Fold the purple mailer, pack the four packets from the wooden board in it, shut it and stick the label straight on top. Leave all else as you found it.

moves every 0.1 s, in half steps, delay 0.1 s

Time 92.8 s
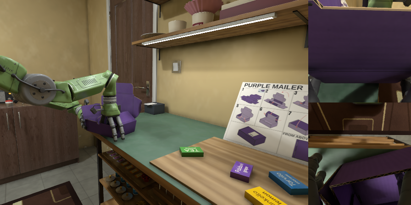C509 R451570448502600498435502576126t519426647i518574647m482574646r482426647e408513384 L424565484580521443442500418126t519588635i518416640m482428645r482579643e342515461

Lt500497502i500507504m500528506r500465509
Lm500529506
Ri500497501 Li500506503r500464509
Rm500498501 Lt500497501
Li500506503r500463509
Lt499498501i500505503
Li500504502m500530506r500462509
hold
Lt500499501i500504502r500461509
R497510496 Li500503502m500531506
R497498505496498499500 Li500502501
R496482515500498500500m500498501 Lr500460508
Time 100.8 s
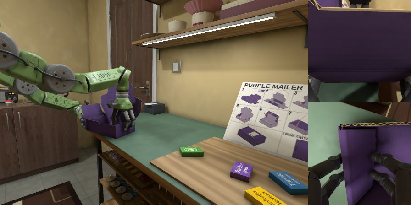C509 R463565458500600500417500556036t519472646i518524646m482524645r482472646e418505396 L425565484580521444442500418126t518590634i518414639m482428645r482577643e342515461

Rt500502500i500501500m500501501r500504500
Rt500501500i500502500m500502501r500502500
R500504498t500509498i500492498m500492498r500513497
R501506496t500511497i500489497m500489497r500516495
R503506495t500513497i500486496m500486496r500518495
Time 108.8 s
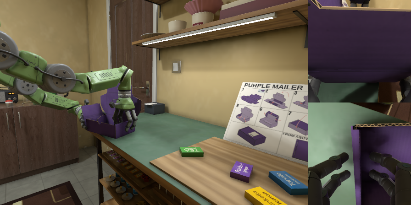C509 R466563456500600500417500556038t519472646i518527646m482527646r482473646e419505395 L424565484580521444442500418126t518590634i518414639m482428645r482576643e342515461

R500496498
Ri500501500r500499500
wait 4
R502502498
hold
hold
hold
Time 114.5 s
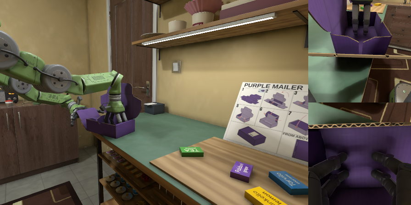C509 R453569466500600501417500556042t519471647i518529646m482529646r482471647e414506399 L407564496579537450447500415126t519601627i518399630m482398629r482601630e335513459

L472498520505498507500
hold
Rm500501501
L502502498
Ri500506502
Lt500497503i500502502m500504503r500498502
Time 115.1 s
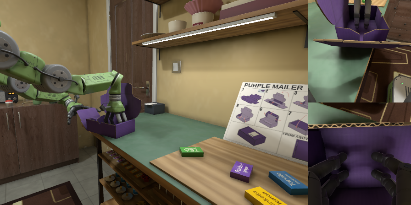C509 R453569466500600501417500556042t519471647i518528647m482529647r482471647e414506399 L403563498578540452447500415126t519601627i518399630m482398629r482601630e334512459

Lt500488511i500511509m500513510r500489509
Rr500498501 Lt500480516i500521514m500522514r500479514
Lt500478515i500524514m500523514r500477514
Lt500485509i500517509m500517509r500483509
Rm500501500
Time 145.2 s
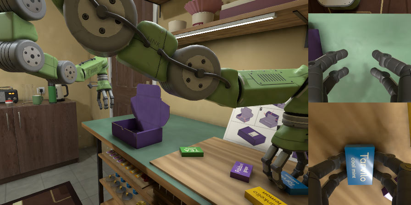C509 R590568355500600500400500495044t519471647i518530646m482530647r482471647e515500335 L433546496513598484438521576041t519529646i518471646m482472646r482529647e404500433

R500476500
R498450500r500520494
R496428499500500498500
R492416501500502498500
R468428517502512498500
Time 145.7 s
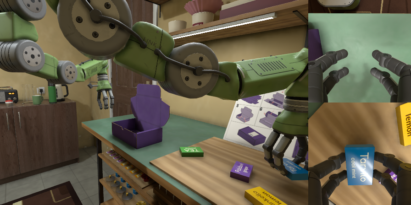C509 R589553355502600500400502496043t519472646i518530646m482530647r482471646e514498335 L433546496513598484438521576041t519529646i518471646m482472646r482529647e404500433

R440452533506522497500
R421478543506528499500
R414494548506530501500
R412500551508530501500
R412502551508532499500
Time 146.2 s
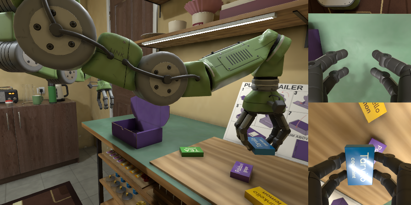C509 R569546367505600505402504521043t519472646i518530646m482530647r482471646e497504335 L433546496513598484438521576041t519529646i518471646m482472646r482529647e404500433

R412504551506532499500
R412504551508532501500
R412502551508532501500e441510498
R410502551508532501500e445512496
R410504551508532501500
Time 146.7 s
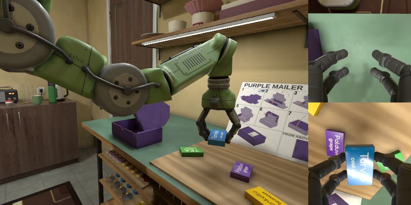C509 R546546381510599509413504549043t519472646i518530646m482530647r482471646e478509334 L433546496513598484438521576041t519529646i518471646m482472646r482529647e404500433

R412504551508530499500
R412504551506530499500
R412502553506530501500
R417502556506526501500
R421504559504520501500
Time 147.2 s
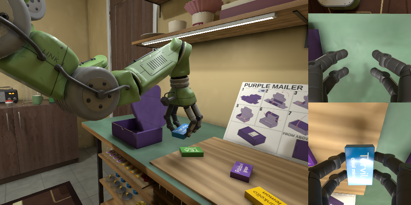C509 R522545396515598512430502572043t519472646i518530646m482530647r482471646e466510332 L433546496513598484438521576041t519529646i518471646m482472646r482529647e404500433

R424504565501516504500
R427504571501512506500
R434502574499506506500
R436502576497502508500
R438502577495500509500
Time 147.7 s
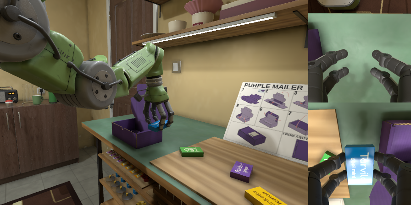C509 R503546416512599508437501578043t519472646i518530646m482530647r482471646e466505342 L433546496513598484438521576041t519529646i518471646m482472646r482529647e404500433

R440502577495500509500
R440502577497500508500e501476568
R438502577497498508500e497476569
R440502577497498506500e496470575 Le501492504
R440500577497500506500e494464575 Le501488504
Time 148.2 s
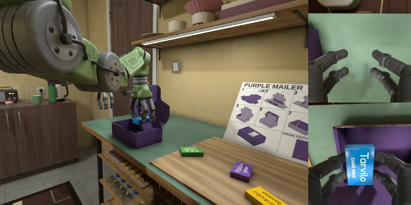C509 R486547438505600503437501578043t519472646i518530646m482530647r482471646e465499362 L433546496513598484438521576041t519529646i518471646m482472646r482529647e404500433

R440502577497500508500
R443502570497498508500
R466500543
R490500514
hold
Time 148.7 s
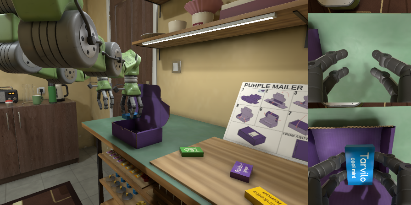C509 R474547453500600499437501578043t519472646i518530646m482530647r482471646e463491376 L433546496513598484438521576041t519529646i518471646m482472646r482529647e404500432

hold
hold
hold
hold
hold
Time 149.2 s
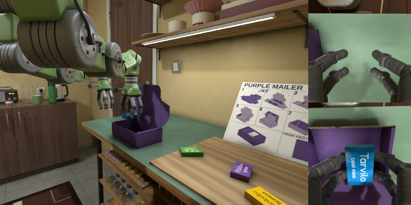C509 R475547453500600500437500578043t519472646i518530646m482530647r482471646e463491376 L433546496513598484438521576041t519529646i518471646m482472646r482529647e404500432

R502500498
hold
hold
hold
R500538498
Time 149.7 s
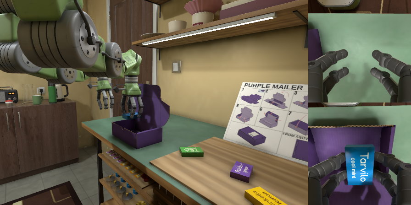C509 R475547453500600500437500577043t519472646i518530646m482530647r482471646e464491376 L433546496513598484438521576041t519529646i518471646m482472646r482529647e404500432

R500574498
R499588496
R499580496
R499560496
R499538496
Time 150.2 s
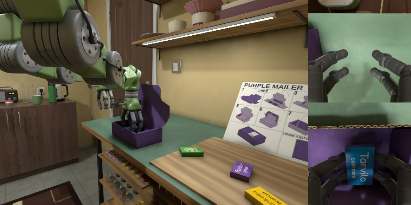C509 R475566452500600500437500577043t519472646i518530646m482530647r482471646e464498376 L433546496513598484438521576041t519529646i518471646m482472646r482529647e404500432

R499520496
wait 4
Rt500507498i500490498m500489497r500510498
Rt500501500i500499500m500499500r500501500
Rt500499500i500501500m500501500r500499500
Rt500499500i500501500m500501500r500499500
Rt500498500i500502500m500502500r500498500
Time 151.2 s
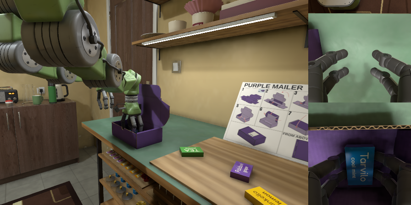C509 R475569452500600500437500577047t519469647i518532647m482532647r482469647e464499376 L433546496513598484438521576041t519529646i518471646m482472646r482529647e404500432

Rt500497500i500502500m500502500r500498500
Rt500491500i500508500m500508500r500492500
Rt500488500i500512500m500512500r500488500
R500502498i500509500m500510500
hold
hold
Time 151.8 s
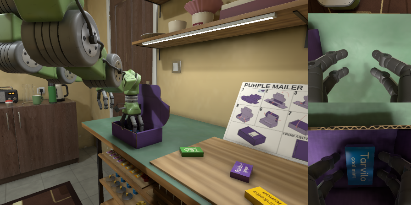C509 R475569452500600500437500577070t519457647i518543647m482543647r482458647e464499376 L433546496513598484438521576041t519529646i518471646m482472646r482529647e404500432

hold
R500486498
R500460498
R501434496
R505414491
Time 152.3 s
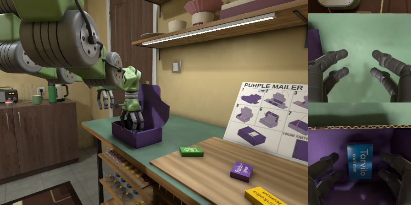C509 R475560452500600501437499577071t519456647i518544647m482544647r482456647e464497375 L433546496513598484438521576041t519529646i518471646m482472646r482529647e404500432

R517418475500502498500
R537442448501504496500
R555468428501506496500e514514440
R563486417503508495500e513524434
R565496414503508495500e511522432
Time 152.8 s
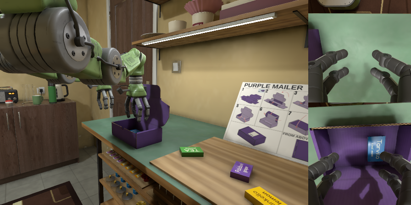C509 R486546438503600504440499580071t519456647i518544647m482544647r482456647e466498362 L433546496513598484438521576041t519529646i518471646m482472646r482529647e404499432

R565498414503508494500e509520434
R563498417503508494500e505518437
R563500415503508494500e504516439
R563498415503508494500e502514441
R565498414503508494500e499512446
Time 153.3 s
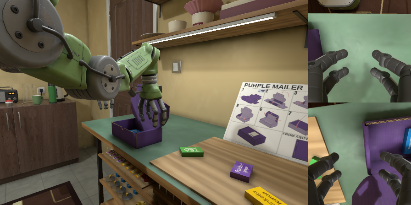C509 R503545416509599509446498584071t519456647i518544647m482544647r482456647e466505343 L433546496513598484438521576041t519529646i518471646m482472646r482529647e404499433

R568500420503512495500e502508455
R571500428502518498500e506504469
R571500446500526500500e517496490
R566502469501532504500e527488508
R561504488501536506500e534482524
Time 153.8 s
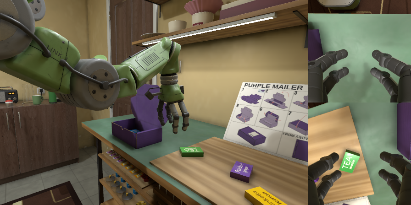C509 R522544400511599509463495593071t519456647i518544647m482544647r482456647e469506336 L433546496513598484438521576041t519529646i518471646m482472646r482529647e404499433

R556506498499536506500e538480529
R553504501499536508500e540480529
R549504501501538508500
R536502501501528506500
R518502500500512502500
